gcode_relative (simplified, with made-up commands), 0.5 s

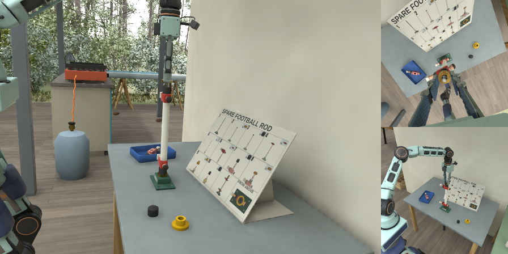R 591 -141 391, 0 0 -100, -25 -97 0, 34. Base. Camera 312 -1081 453, 36 90 -23, 93 -35 7

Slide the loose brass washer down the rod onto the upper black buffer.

G91 G1 X0.0 Y0.0 Z-15.4 A0.0 B0.0 C0.0 S25.9
